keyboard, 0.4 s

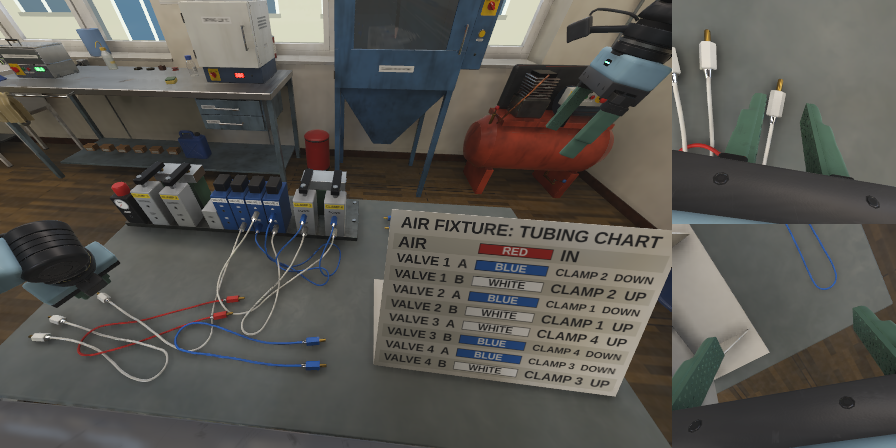R 408 184 421, -16 98 7, 39 0 92, 110. L -523 458 279, -45 86 24, 46 0 89, 31. Base. Head 5 44. Camera 1374, 0 69 72, 100 0 0

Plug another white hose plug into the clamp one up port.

L> a1 f9
